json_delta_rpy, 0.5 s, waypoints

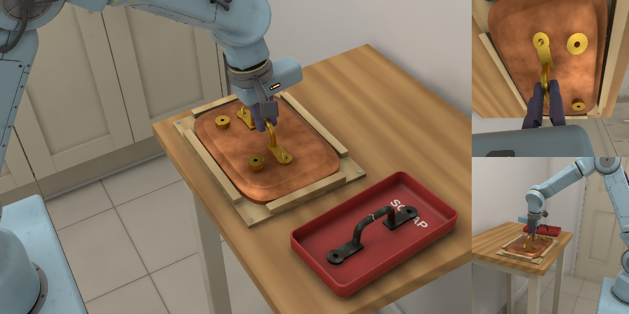R 550 -35 69, 10 -10 -99, -99 -1 -10, 10. Camera 198 -744 709, 29 69 -67, 89 -45 -8

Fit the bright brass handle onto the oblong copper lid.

{"arm": {"position": {"x": -0.2, "y": -0.1, "z": 0.6}, "rotation": {"roll": -0.3, "pitch": 0.2, "yaw": -0.7}, "grip": 0.34}}
